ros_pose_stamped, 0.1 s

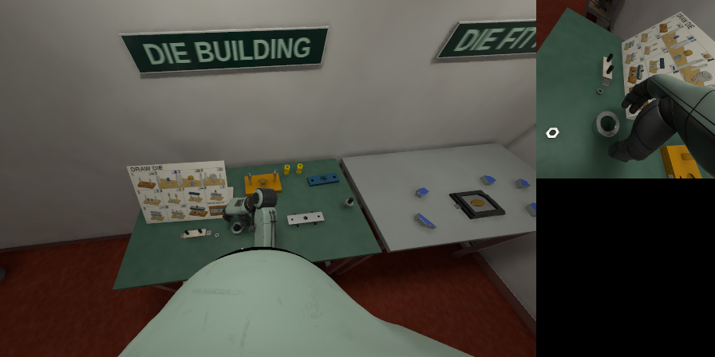R 467 90 84, 0 0 -100, 43 90 0, 72, tips 19 11 149, 31 102 150, 8 102 150, -14 48 80. Base. Head -6 52. Camera 105 -8 846, 61 -6 -79, -10 -99 0
pose: {position: {x: 0.4666, y: 0.0896, z: 0.0837}, orientation: {x: 0.218, y: 0.976, z: 0.000, w: 0.001}}
gripper: {position: 0.0723}
thumb: {thumb_x: 0.0192, thumb_y: 0.0106, thumb_z: 0.1490}
index: {index_x: 0.0307, index_y: 0.1021, index_z: 0.1499}
middle: {middle_x: 0.0082, middle_y: 0.1021, middle_z: 0.1499}
ring: {ring_x: -0.0136, ring_y: 0.0481, ring_z: 0.0797}
base: {forward: 0.0000, left: 0.0000, turn_left: 0.000}
head: {pan: -0.101, tilt: 0.909}

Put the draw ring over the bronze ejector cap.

pose: {position: {x: 0.4587, y: 0.1009, z: 0.0630}, orientation: {x: 0.173, y: 0.985, z: -0.001, w: -0.001}}
gripper: {position: 0.0725}
thumb: {thumb_x: 0.0193, thumb_y: 0.0110, thumb_z: 0.1490}
index: {index_x: 0.0307, index_y: 0.1017, index_z: 0.1499}
middle: {middle_x: 0.0081, middle_y: 0.1015, middle_z: 0.1499}
ring: {ring_x: -0.0136, ring_y: 0.0481, ring_z: 0.0799}
